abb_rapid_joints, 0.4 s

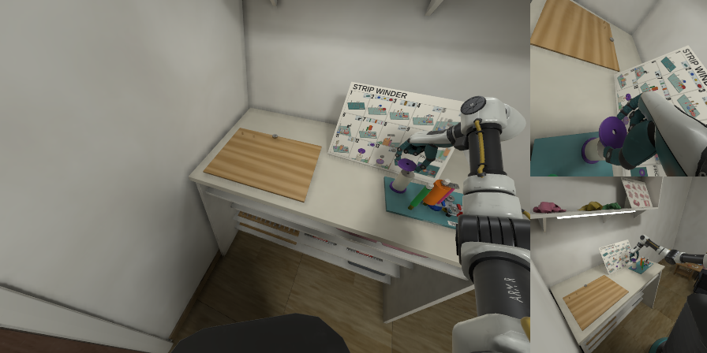R joints 50 49 60 63 -90 -47, 533 -560 139, 0 0 -100, 88 48 0, 33, tips 15 14 124, 15 79 125, 6 44 65, -10 42 57, -22 41 52. Torso joints 317. Base. Head -8 43. Camera 101 -18 598, 68 -10 -72, -14 -99 0
MoveAbsJ [50.3,49.1,60.3,63.3,-90.0,-46.7], vmax, fine, tool0;
g_MoveTo 33.0;
Set_thumb [15.4,13.7,124.0];
Set_index [15.2,79.2,125.5];
Set_middle [6.3,44.1,64.6];
Set_ring [-10.2,42.3,57.2];
Set_little [-21.5,40.9,52.4];
Set_torso [317.3];
Set_base [0.0,0.0,0.0];
Set_head [-8.1,43.1];

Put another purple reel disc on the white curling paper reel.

MoveAbsJ [53.5,49.7,55.2,61.8,-90.1,-49.8], vmax, fine, tool0;
g_MoveTo 18.1;
Set_thumb [15.1,21.1,123.4];
Set_index [15.8,72.0,124.6];
Set_middle [6.3,44.1,64.5];
Set_ring [-10.4,42.6,56.7];
Set_little [-20.9,40.5,53.0];
Set_base [-0.1,0.0,0.0];
